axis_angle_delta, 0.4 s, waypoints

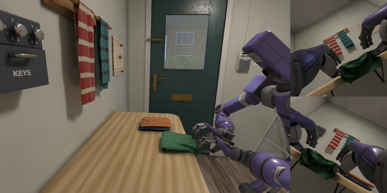R 499 -67 35, 89 21 -39, 39 7 92, 21, tips 15 29 124, 21 65 125, 4 65 125, -12 65 122. L 507 58 34, 90 -19 -39, -39 6 -92, 21, tips 15 -29 124, 21 -65 125, 4 -65 125, -13 -65 122. Base. Camera 760 788 449, 5 -98 -21, -100 -6 2

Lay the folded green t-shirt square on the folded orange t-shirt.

right position: -1.3 0.0 0.2; rotation: 0.17 -0.99 0.00 2.0; gripper: 3.4; thumb: 0.0 -0.8 0.0; index: 0.0 0.8 0.0; middle: 0.0 0.8 0.0; ring: 0.0 0.7 0.0
left position: -1.1 -0.1 0.2; rotation: -0.17 -0.99 -0.02 1.9; gripper: 3.4; thumb: 0.0 0.8 0.0; index: 0.0 -0.8 0.0; middle: 0.0 -0.8 0.0; ring: 0.0 -0.8 0.0
base: 0.0 0.0 0.0
